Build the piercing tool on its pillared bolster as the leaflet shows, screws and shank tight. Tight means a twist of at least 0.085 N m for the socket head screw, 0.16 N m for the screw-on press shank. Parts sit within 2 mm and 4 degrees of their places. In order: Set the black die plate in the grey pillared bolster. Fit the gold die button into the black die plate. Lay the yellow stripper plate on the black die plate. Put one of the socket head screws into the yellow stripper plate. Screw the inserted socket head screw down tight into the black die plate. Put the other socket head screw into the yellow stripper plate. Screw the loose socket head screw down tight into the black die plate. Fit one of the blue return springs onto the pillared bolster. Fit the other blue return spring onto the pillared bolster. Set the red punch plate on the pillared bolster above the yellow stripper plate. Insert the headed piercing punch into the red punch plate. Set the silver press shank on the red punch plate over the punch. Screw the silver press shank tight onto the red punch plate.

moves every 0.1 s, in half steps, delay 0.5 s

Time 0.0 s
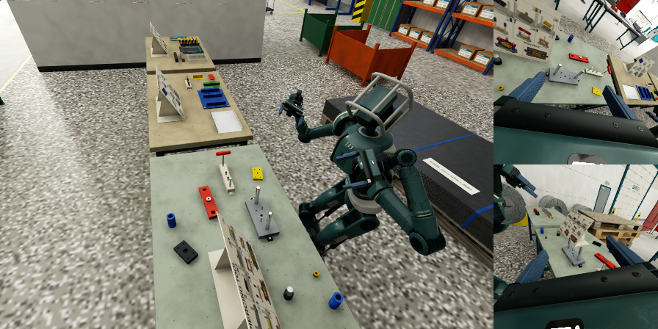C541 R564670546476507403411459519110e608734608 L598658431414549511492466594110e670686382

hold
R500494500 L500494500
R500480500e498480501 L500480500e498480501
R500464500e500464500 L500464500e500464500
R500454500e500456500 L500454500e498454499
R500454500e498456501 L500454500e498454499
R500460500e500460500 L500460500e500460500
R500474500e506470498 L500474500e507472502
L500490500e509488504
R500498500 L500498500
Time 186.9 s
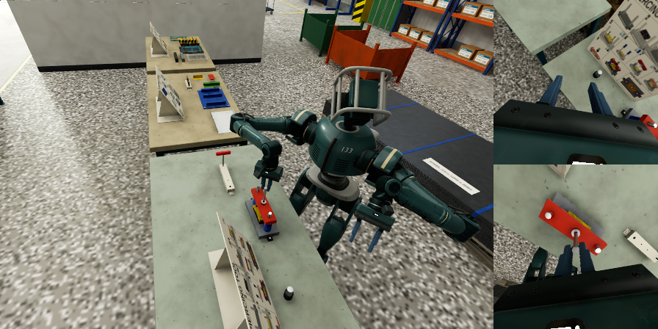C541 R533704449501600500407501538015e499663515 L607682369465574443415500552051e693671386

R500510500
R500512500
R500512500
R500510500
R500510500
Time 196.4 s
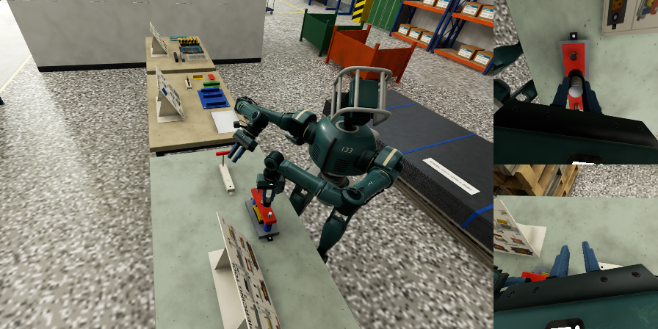C541 R492683472447575460439499579026e503664563 L534709442499600500400499491025e598667408

L502504499500500508500
L506510498501500516500
L508514498499500519500
L506514500499500517500
L504510501
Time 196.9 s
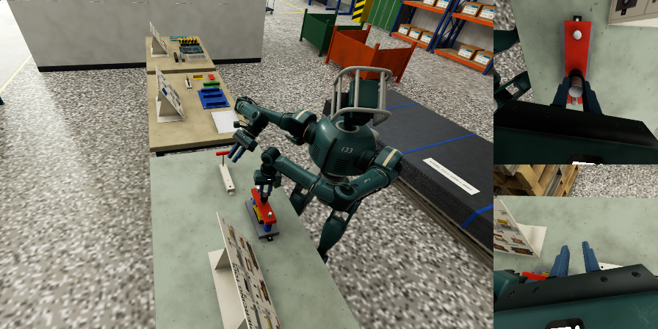C541 R493683472447575460439499579026e503664563 L533711447500600500401500486025e597668410

L502506501
L498504501
L496504501
hold
L498502499
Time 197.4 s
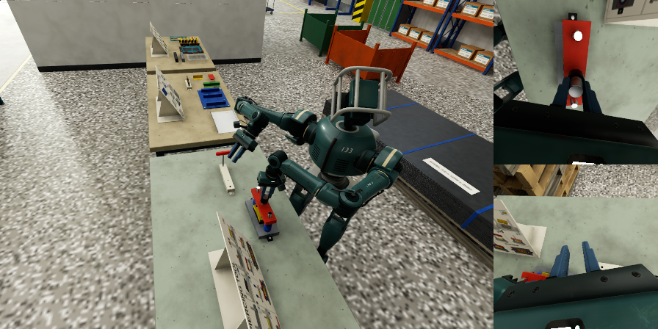C541 R493683472447575460439499579026e503664563 L534715447486599499402486486025e602671404

L495502497500500494500
L493504498500500485500
L493506498499500484500
L496506499499500484500
L498508499
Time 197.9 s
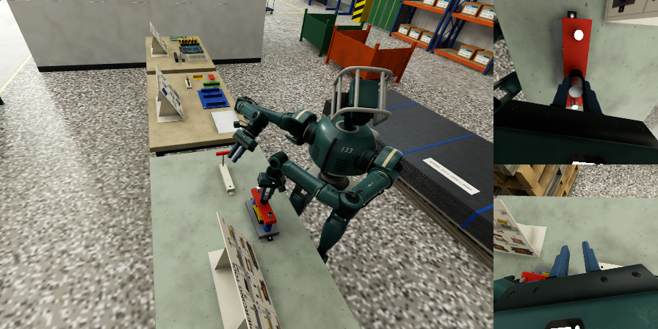C541 R493683472447575460439499579026e503664563 L534716447486599499402486486025e601671404

L499510498
hold
hold
hold
L502502499497500505500
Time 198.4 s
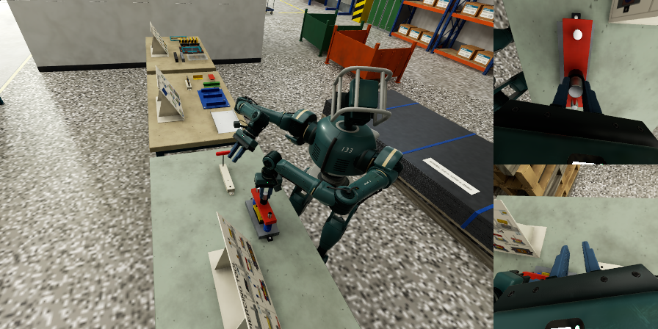C541 R493683472447575460439499579026e503664563 L533715447499600500401499486024e597670409

L504494501498500513500
L506492500499500517500
L506494500501500516500
L504500501501500510500
L501504502
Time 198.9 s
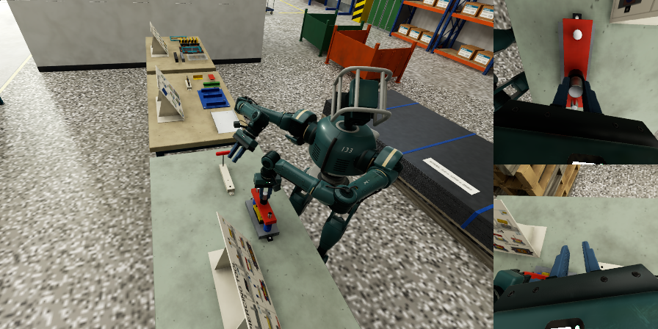C541 R493683472447575460439499579026e503664563 L533715447498600500401498486025e597670409

L498504501
L498502501
L498502501
L498502499
L496500499500500494500
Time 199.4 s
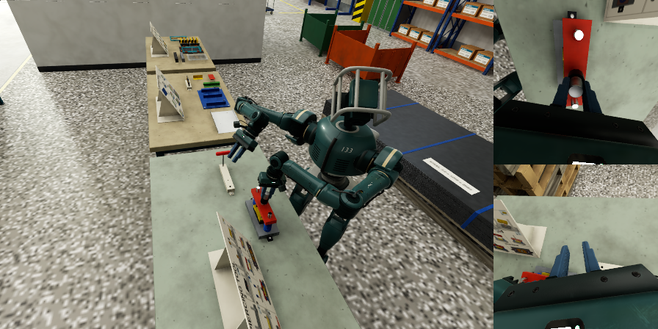C541 R493683472447575460439499579026e503664563 L534715447486599499402486486025e602671404

L493500498500500485500
L494500500499500484500
L496502499500500485500
hold
L500502500
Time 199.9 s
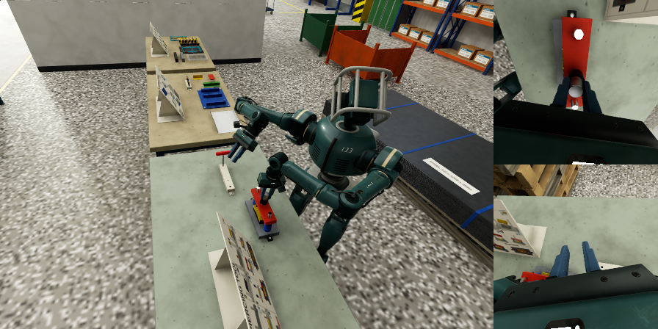C541 R493683472447575460439499579026e503664563 L534716447487599499402487486025e601671404

L500500500500500500500
hold
hold
L500500500500544500500
L500500500500588500500
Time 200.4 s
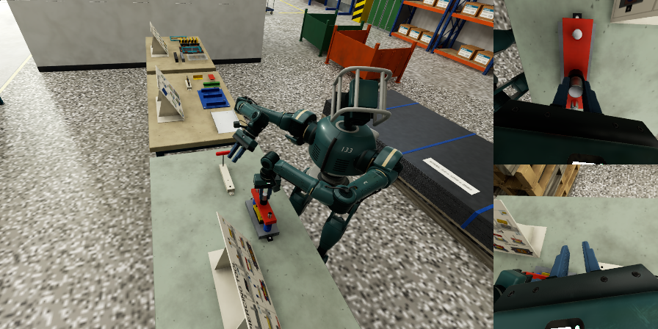C541 R492683472447575460439499579026e503664563 L533717447499600500401499486025e597671410

L500500500500602500500
L500500500498604501500
L500500500499604502500
L500500500501604502500
L500500500500606500500
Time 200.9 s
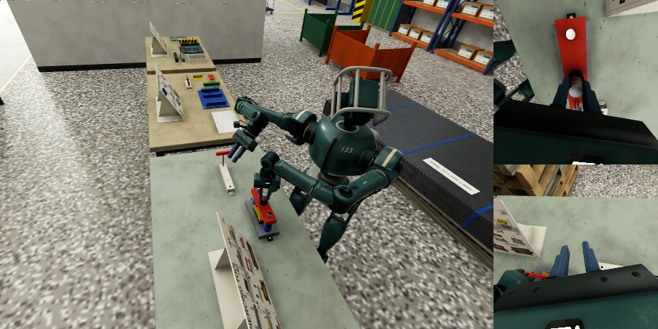C541 R493683472447575460439499579026e503664563 L533717447500600500400500509025e597671410

L500500500501604502500
L502500499501604502500
L502500499501604502500
L499500498501604502500
L499500498500604500500
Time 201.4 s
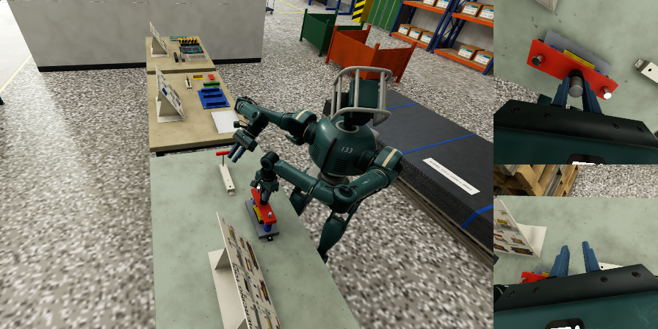C541 R492683472447575460439499579026e503664563 L533717447500600500453500588024e597670410

L499500498501606502500
L501500498501604502500
L501500498501604502500
L501500498500604500500
L499500498500604500500
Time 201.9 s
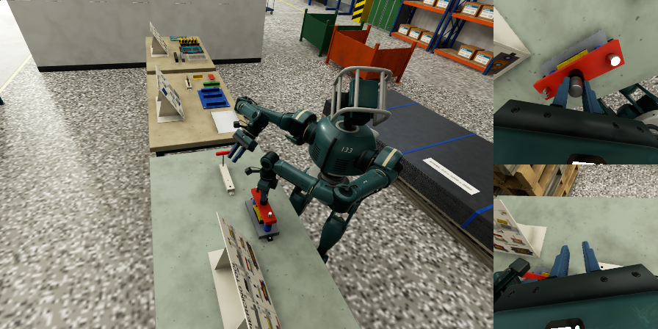C541 R492683472447575460439499579026e503664563 L533717447500600500556500583024e597669410

L499500498501606502500
L499500498501604502500
L499500498500604500500
L499500498500604500500
L499500498501604502500
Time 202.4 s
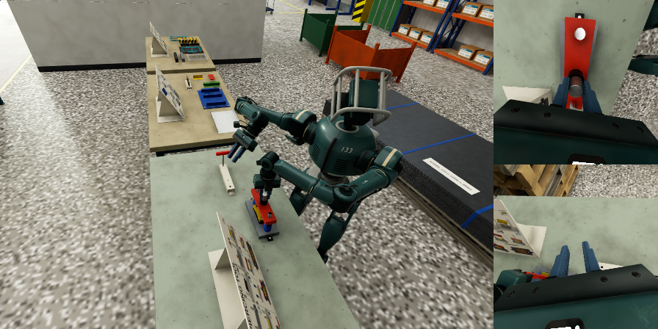C541 R492683472447575460439499579026e503664563 L533717447500600500600500497024e597669410

L499500498501604502500
L499500498500604500500
L499500498500604500500
L499502498501598502510
L499502498501560502508
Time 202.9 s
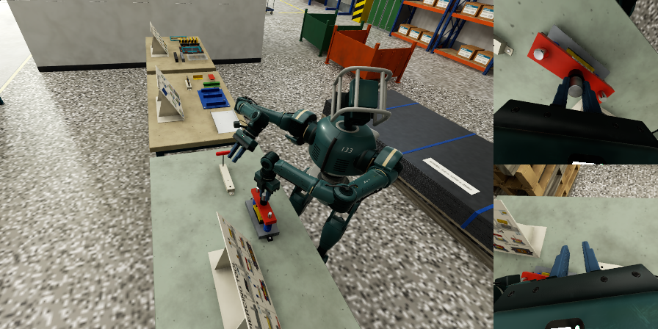C541 R493683472447575460439499579026e503664563 L533717447500600500552500415024e597669410

L500502500500522500500
L501500502
hold
L501498502
L501498502500492500500e500508500
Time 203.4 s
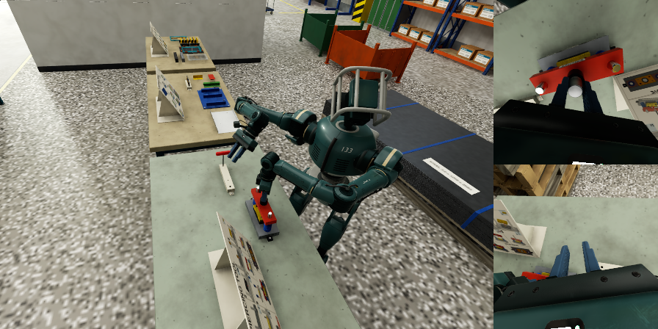C541 R493683472447575460439499579026e503664563 L533717447499600500471500404032e597669409

L500498500500454500500
L500500500500414500500
L500500500500396500500
L500500500500392500500
L500500500500392500500
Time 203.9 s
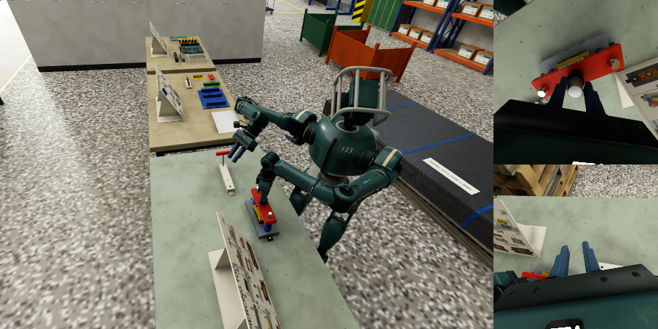C541 R492683472447575460439499579026e503664563 L533717447500600500471500404032e597670410

L500500500500394500500
L500500500502394499500
L500500500502392499500
L500500500500392500500
L500500500500394500500
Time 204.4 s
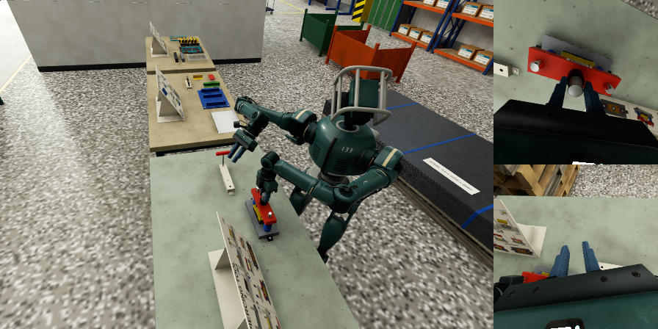C541 R493683472447575460439499579026e503664563 L533717447500600500559500420032e597670410

L500500500500392500500
L500500500500392500500
L500500500500394500500
L500500500500392500500
L500500500500392500500
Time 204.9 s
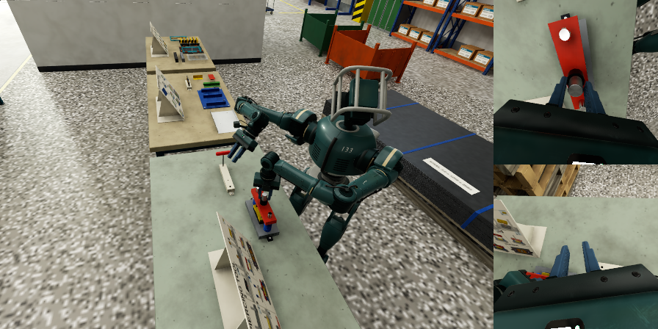C541 R492683472447575460439499579026e503664563 L533717447500600500600500498032e597670410

L500500500500394500500
L500500500500394500500
L500500500500392500500
L500500500500392500500e500508500
L500500500500392500500
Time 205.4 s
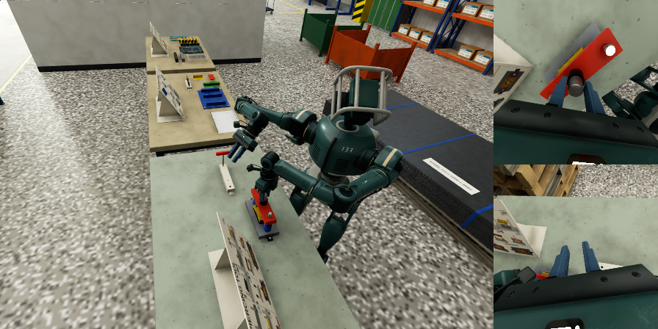C541 R492683472447575460439499579026e503664563 L533717447500600500553500585032e597669410

L500500500500394500500
L500500500500394500500
L500500500500392500500
L500500500500394500500
L500500500502394499500
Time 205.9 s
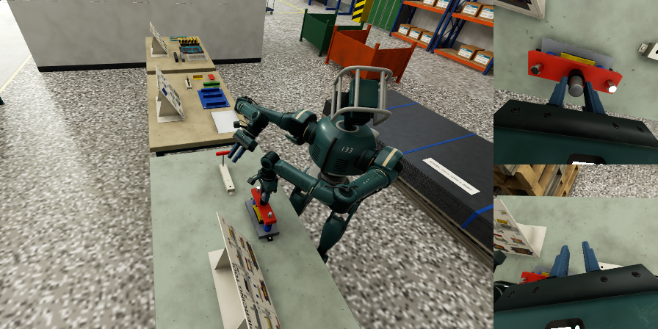C541 R493684472447575460439499579026e503664563 L533717447500600500447500585032e597670410

L500500500502392499500
L500500500500392500500
L500500500500400500500
L500500500500438500500
L500500500500478500500
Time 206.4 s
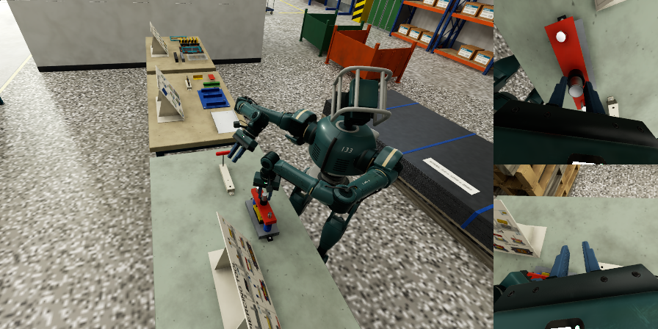C541 R492683472447575460439499579026e503664563 L533717447500600500400500500032e597670410

hold
L500500500500500500468
hold
hold
hold
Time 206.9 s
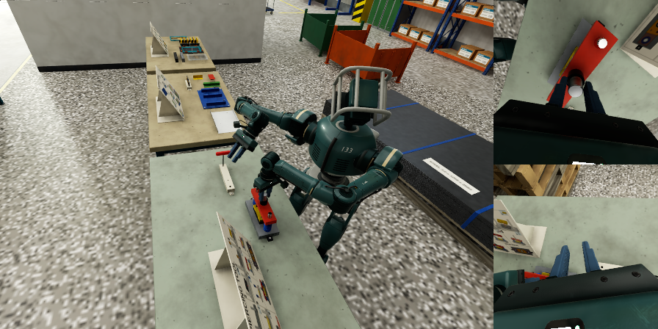C541 R493683472447575460439499579026e503664563 L533717447499600500423500436032e597670409

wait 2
L500500500500546500500
L500500500500592500500
L500500500500608500500
L500500500500608500500
L500500500500608500500
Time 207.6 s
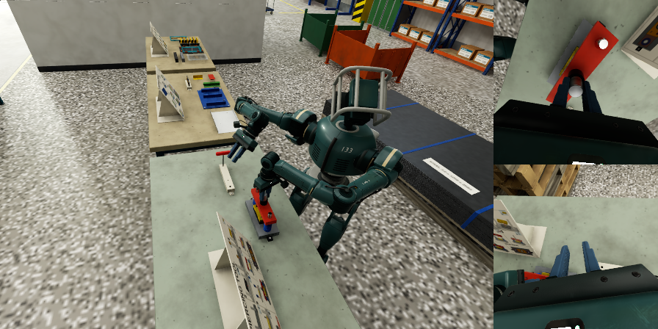C541 R493683472447575460439499579026e503664563 L533717447499600500423500436024e597670410

L500500500498606501500
L500500500498608501500
L500500500500608500500
L500500500500608500500
L500500500499606502500
